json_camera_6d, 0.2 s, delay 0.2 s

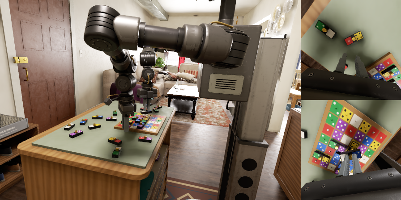R -23 53 1040, -4 97 25, 88 -8 46, 10. L -114 126 811, -5 97 26, -35 -26 90, 25. Base. Camera 413, 5 -97 -25
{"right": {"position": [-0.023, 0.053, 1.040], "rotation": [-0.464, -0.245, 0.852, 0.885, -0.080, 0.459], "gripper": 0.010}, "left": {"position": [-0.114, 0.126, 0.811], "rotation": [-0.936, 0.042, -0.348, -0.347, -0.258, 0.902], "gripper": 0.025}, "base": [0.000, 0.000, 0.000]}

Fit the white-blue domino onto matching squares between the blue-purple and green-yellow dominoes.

{"right": {"position": [-0.073, 0.076, 0.964], "rotation": [-0.933, -0.134, 0.333, 0.355, -0.215, 0.910], "gripper": 0.000}, "left": {"position": [-0.128, 0.155, 0.720], "rotation": [-0.998, -0.059, 0.019, 0.034, -0.255, 0.966], "gripper": 0.025}, "base": [0.000, 0.000, 0.000]}
